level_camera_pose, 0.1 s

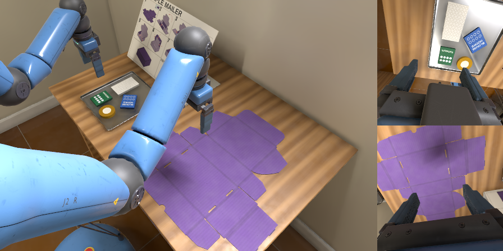R 8 555 491, 0 100 -1, -64 1 76, 94. L -351 631 806, 0 100 -1, 64 -1 -76, 94. Base. Camera 774, 0 77 64, 100 0 0
R502639373500600499436501576094 L412658451500600499564499424094 B500500500

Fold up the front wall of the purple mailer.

R503639372500600500436500576094 L413657451500600500564500424094 B500499500
